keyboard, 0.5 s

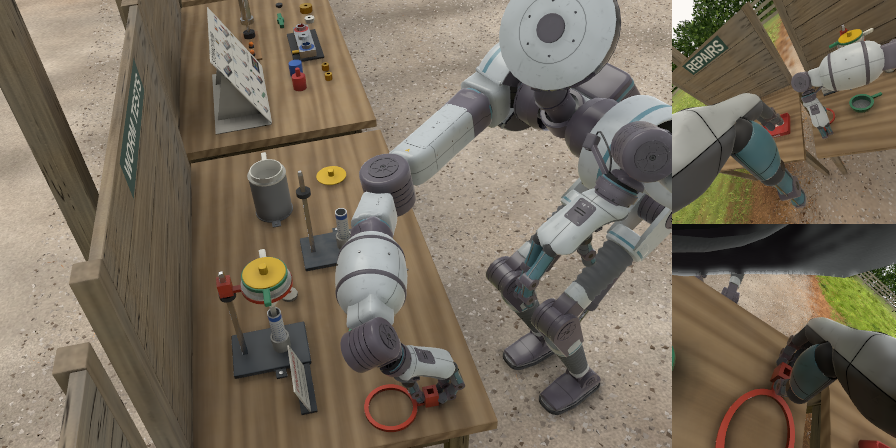R 75 1189 797, 0 100 0, 99 0 17, 22, tips 22 37 153, 33 80 154, 9 80 154. L 291 852 789, 0 100 0, 88 0 48, 119, tips 21 14 152, 30 -130 154, 6 -130 154. Base. Camera 1219, -7 66 75, 99 10 0

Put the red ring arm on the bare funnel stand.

R> r24 x15
